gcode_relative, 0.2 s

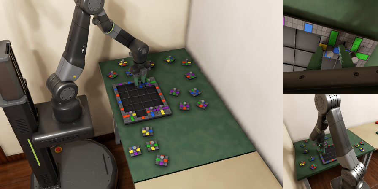R 471 83 34, 0 -1 -100, 94 35 0, 34. Base. Camera 143 -1078 1079, 20 70 -69, 96 -28 0

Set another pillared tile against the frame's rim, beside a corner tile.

G91 G1 X-0.2 Y-0.1 Z10.0
